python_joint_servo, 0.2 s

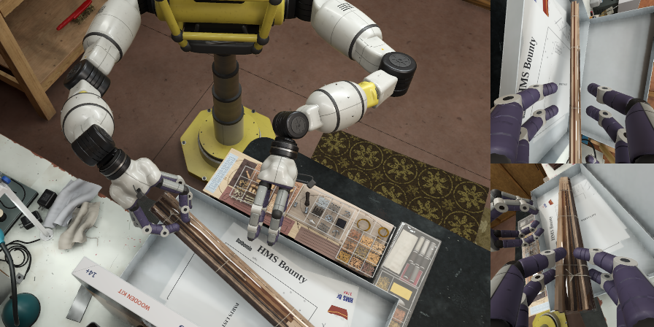R joints 96 10 -51 43 86 -87 85, 998 -60 376, 28 59 -76, 66 -69 -30, 14, tips 29 -24 228, 29 15 225, -29 50 234, -29 -50 234. L joints 100 37 -85 92 -128 56 53, 1023 201 351, 87 -20 -46, 44 -11 89, 67, tips 29 46 234, 29 -46 234, -29 -46 235, -29 47 234. Torso joints 559. Camera 1586 179 1766, -49 -3 -87, -5 100 0
right.servo_j([1.674, 0.178, -0.887, 0.748, 1.500, -1.514, 1.484])
right.gripper.move(0.014)
right.move_thumb(0.029, -0.024, 0.228)
right.move_index(0.029, 0.015, 0.225)
right.move_middle(-0.029, 0.050, 0.234)
right.move_ring(-0.029, -0.050, 0.234)
left.servo_j([1.753, 0.641, -1.487, 1.600, -2.238, 0.985, 0.934])
left.gripper.move(0.067)
left.move_thumb(0.029, 0.046, 0.234)
left.move_index(0.029, -0.046, 0.234)
left.move_middle(-0.029, -0.046, 0.235)
left.move_ring(-0.029, 0.047, 0.234)
torso.move(0.559)

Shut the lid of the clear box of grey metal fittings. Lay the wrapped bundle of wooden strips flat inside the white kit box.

right.servo_j([1.670, 0.170, -0.891, 0.703, 1.481, -1.481, 1.351])
right.gripper.move(0.027)
right.move_thumb(0.029, -0.030, 0.230)
right.move_index(0.029, 0.023, 0.228)
right.move_middle(-0.029, 0.022, 0.227)
right.move_ring(-0.029, -0.021, 0.227)
left.servo_j([1.767, 0.690, -1.468, 1.702, -2.217, 1.043, 0.954])
left.move_thumb(0.029, 0.047, 0.234)
